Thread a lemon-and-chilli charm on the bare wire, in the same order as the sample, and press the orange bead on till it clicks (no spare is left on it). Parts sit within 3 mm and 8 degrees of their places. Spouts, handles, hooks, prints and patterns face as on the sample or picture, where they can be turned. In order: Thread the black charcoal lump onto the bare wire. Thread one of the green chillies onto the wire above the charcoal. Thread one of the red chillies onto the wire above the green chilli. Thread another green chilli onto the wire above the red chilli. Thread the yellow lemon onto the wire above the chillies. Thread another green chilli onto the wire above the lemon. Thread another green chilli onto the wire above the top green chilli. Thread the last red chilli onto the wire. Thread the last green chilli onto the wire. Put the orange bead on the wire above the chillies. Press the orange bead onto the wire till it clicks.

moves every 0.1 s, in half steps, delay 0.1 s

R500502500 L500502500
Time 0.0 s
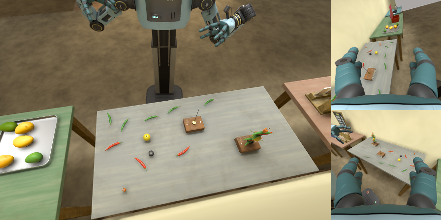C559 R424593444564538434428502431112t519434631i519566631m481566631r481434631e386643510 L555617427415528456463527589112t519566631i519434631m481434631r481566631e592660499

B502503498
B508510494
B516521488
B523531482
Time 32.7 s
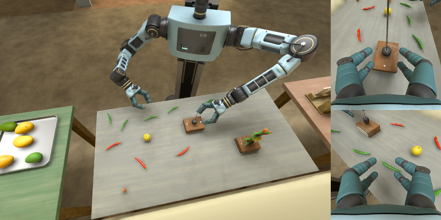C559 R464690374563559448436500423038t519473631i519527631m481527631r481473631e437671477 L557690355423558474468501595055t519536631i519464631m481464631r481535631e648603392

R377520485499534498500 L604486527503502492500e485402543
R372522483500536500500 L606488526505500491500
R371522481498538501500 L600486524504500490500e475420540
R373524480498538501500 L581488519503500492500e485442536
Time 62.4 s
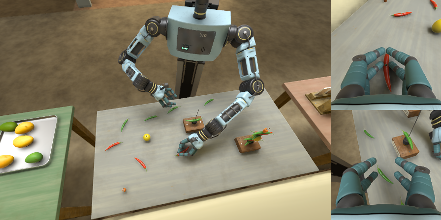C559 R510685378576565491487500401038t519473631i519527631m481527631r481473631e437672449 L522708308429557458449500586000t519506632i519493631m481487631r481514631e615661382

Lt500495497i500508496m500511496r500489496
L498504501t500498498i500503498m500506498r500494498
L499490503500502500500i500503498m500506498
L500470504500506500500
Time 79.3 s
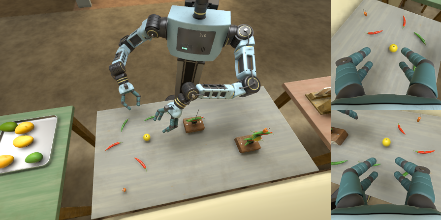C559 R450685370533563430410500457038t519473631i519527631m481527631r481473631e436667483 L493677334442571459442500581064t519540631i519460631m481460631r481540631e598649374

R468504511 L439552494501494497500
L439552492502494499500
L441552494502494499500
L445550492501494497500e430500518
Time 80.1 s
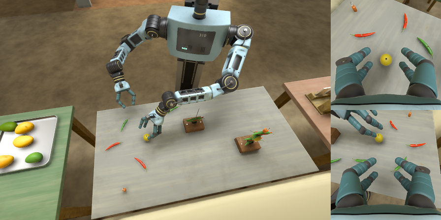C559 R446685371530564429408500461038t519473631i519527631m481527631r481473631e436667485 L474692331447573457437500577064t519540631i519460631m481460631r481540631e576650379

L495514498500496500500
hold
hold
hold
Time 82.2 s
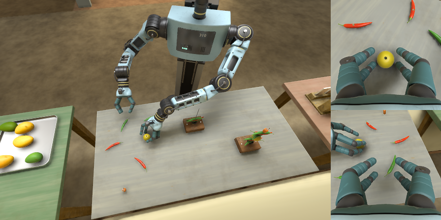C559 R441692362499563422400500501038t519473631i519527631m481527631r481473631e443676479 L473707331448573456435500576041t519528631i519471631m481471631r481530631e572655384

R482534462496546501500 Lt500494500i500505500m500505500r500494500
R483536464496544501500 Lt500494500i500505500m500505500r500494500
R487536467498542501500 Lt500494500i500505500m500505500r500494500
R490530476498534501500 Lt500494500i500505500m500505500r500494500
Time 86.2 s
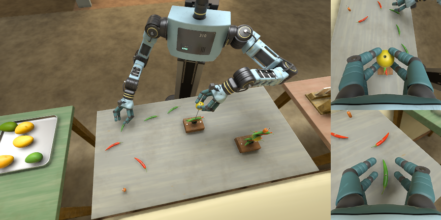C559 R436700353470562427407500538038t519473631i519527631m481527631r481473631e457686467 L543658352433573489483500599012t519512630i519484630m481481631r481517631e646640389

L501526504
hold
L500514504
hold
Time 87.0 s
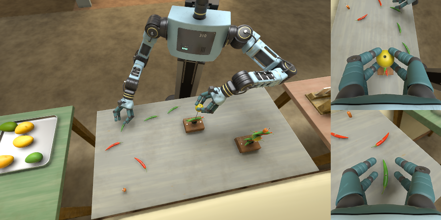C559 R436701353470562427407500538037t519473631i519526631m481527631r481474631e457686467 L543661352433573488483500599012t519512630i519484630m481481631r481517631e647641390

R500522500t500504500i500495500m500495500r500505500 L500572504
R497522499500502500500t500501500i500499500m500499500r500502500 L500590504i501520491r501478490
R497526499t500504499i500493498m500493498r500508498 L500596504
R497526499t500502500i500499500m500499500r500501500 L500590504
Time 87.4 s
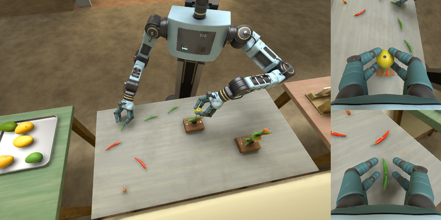C559 R435704353470562427408500539028t519477631i519522631m481522631r481479631e458687467 L543674352432573488483500599012t519512630i519484630m481481631r481517631e648645392

R499524498t500505499i500492498m500492498r500508498 L500572504
R500520500t500499501i500501501m500501501r500499501 L500552504
R500512500t500500501i500502501m500502501r500498501 L500532504
Rt500499501r500496501
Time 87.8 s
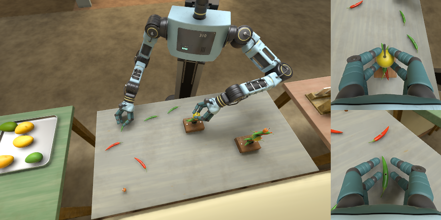C559 R435708353470562427408500539023t519479631i519519631m481519630r481482631e459687467 L543683352432573488483500599012t519512630i519484630m481481631r481517631e648647394

hold
Rr500497500
hold
Rt500505500i500495500m500496500r500504500 Lt499492497i501516493m501517493r501483493
R497504499 L500504504t500497499i500505498m500506498r500494498
R497504497t500505500i500495500m500496500 L499502503t500501500i500499500m500499500r500501500
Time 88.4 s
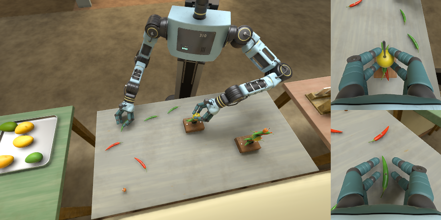C559 R435708353469562427408500539021t519481631i519519631m481519631r481481631e459687467 L543683352433573488483500599013t519512630i519484630m481480631r481517631e648648394

Rt500505500i500495500m500496500r500505500 L499500503t500503500i500497500m500497500r500503500
R499504496t500505500i500495500m500496500r500505500 L501498502t500505500i500496500m500496500r500505500
Rt500505500i500495500m500496500r500505500 L510488504t500521500i500483500m500484500r500518500
Rt500505500i500495500m500496500r500505500 L524474505t499527500i500475499m500477499r500523499
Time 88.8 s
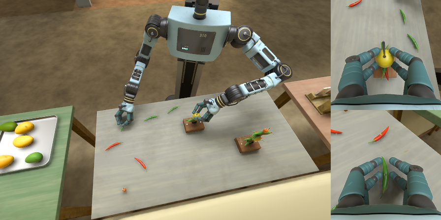C559 R435708352469562427408500539009t519488631i519513631m481515631r481486631e459687467 L543683352433573489483500599021t519517630i519479631m481476631r481521631e648647394

R499504498t500505500i500495500m500498500r500502500 L547452509t499519501i500482500m500483500r500515500
Rt500505500i500495500m500501500r500500499 L568436509t500507500i500492500m500495500
Rt500505500i500495500m500501500r500499500 L587426506i500500501m500502500
R499504498t500502499i500497499m500496499r500504499 L598428501t500499500
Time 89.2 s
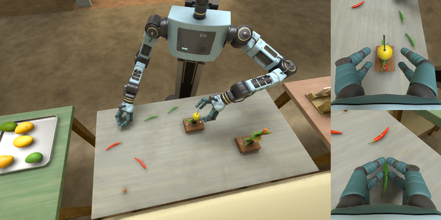C559 R435708351470562427408500539000t519493631i519508631m481514631r481487631e459687466 L552674353433573488483500599062t519539631i519460631m481459631r481538631e656640400

Rt500504497i500493496m500491497r500509497 L604458490
R499502498t500502498i500496497m500494498r500507498 L602500485i500501500
R504490499500494500500 L581552491m500501500
R513474499500488500500 L558588509
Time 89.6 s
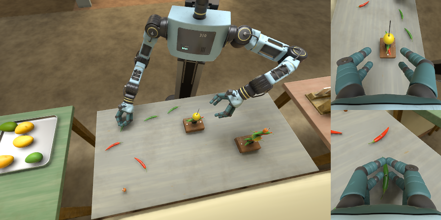C559 R435708351470562427408500539000t519494630i519507630m481513631r481488631e459687466 L570669352433573488483500599060t518538631i519462631m481461631r481539631e663630411

R532450500498476501500e464482506 L541594537
R552432501500468500500e457476505 L539580560
R572420501500460500500r500505498 L538550558
R584416500500456500500 L537528543
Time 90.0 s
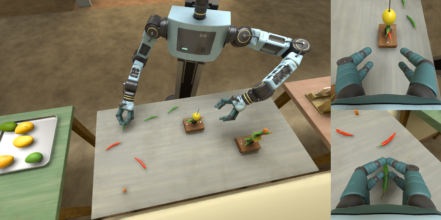C559 R441699351480562424403500525000t519494630i519507630m481513631r481488631e452684466 L577683358432573489483500599060t518538631i519462631m481461631r481539631e666623418

R592418497500454500500 L523512521
R595420496500454500500 L512504508
R598422497499454498500 L503502503
R599424499499454498500
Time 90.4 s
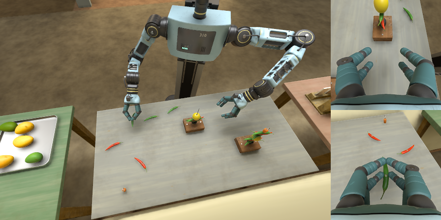C559 R459683350503562421400499496000t519494630i519507630m481513631r481488631e447681462 L581685361433573489483500599060t518538631i519462631m481462631r481539631e667620421

R601426500499454498500
R603430499500454500500
R606432500500452500500e487480432
R608436500500452500500
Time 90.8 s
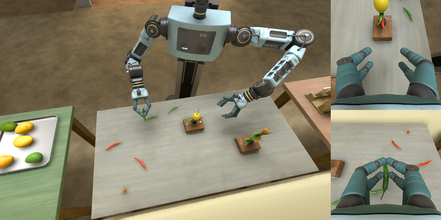C559 R475672350521562424404499473000t519494630i519507630m481513631r481488631e444678452 L582685362433573489483500599060t518538631i519462631m481462631r481539631e667620421

R608440500499452498500
R608444500499452498500
R608450501499452498500
R607456502499452498500
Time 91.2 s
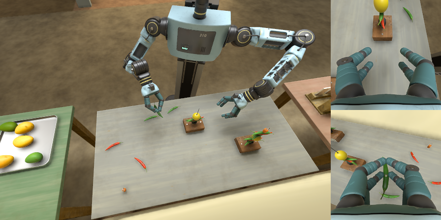C559 R494661350541562433415499447000t519494630i519507630m481513631r481488631e446675438 L581685361433573489483500599060t518538631i519462631m481462631r481539631e667620421

R602462502499452498500
R600468503499452498500
R596476502499452498500
R591482502499452498500
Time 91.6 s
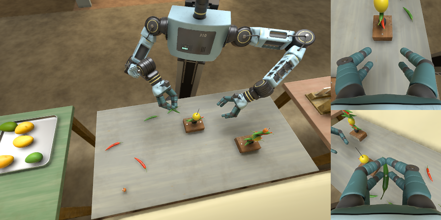C559 R512655350558562447433500425000t519494630i519507630m481513631r481488631e451671426 L582685361433573489483500599060t518538631i519462631m481462631r481539631e667620421

R583488503500452500500
R579492503500452500500
R571496504499454498500
R564498504499454498500
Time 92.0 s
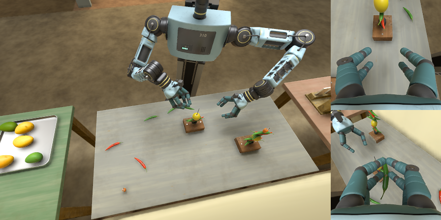C559 R527653350571562466457500410000t519494630i519507630m481513631r481488631e458668417 L582685361433573489483500599060t518538631i519462631m481462631r481539631e667620421

R555502504499454498500
R551504503498454501500
R544506502498454501500
R538506504500456500500t500501500i500497499
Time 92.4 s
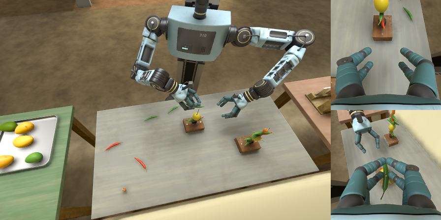C559 R538653351578562490488500401000t519494630i519507630m481513631r481488631e465664410 L582685361433573489483500599060t518538631i519462631m481462631r481539631e667620421

R529506503500458500500
R525506503500462500500t500501499
R516506502500470500500t500502499
R512504504500478500500
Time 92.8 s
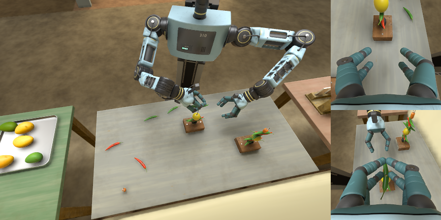C559 R543654351578562509511500401000t519494630i519507630m481513631r481488631e470659405 L582685361433573489483500599060t518538631i519462631m481462631r481539631e667620421

hold
hold
hold
hold
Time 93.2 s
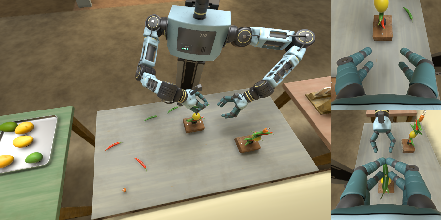C559 R544654352578562513516500401000t519494630i519507630m481513631r481488631e471658404 L582685361433573489483500599060t518538631i519462631m481462631r481539631e667620421

hold
hold
R496502501
hold
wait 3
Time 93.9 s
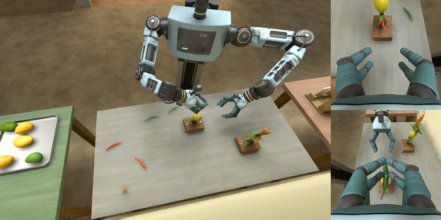C559 R544654351578562513516500401000t519494630i519507630m481513631r481488631e471658404 L582685361433573489483500599060t518538631i519462631m481462631r481539631e667620421

R501510504
R504518505
R504526505
R501528504
R499534503
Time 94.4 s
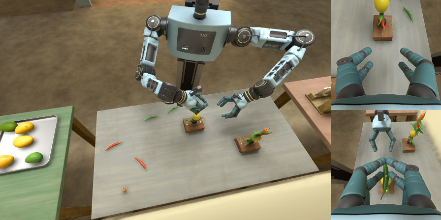C559 R544657352578562513516500401000t519494630i519507630m481513631r481488631e471659405 L582685361433573489483500599060t518538631i519462631m481462631r481539631e667620421

R499540503
R499558503
R499574503
R499570503
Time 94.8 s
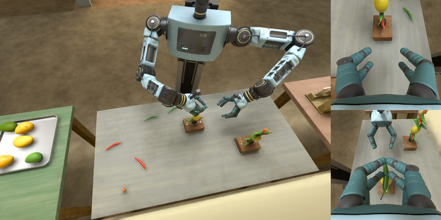C559 R544665352578562513516500401000t519494630i519507630m481513631r481488631e471663408 L582685361433573489483500599060t518538631i519462631m481462631r481539631e667620421

R499554503
R499530503
R499514503
hold
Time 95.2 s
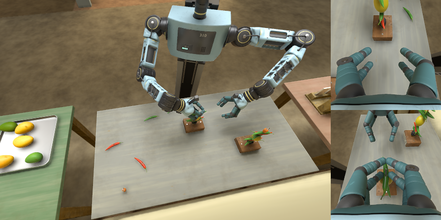C559 R544673352578562513516500401000t519494630i519507630m481513631r481488631e471666410 L582685361433573489483500599060t518538631i519462631m481462631r481539631e667620421

hold
hold
Rt500500499i500499499m500497499r500503499 L490502502t500489500i500511500m500511500r500489500
R499500503t500492501i500507501m500504500r500496500 L481500501499500503500t500497500i500505500m500505500r500495500
R499498503t500483501i500516501m500511500r500488500 L467496498499498503500t500496500m500504500
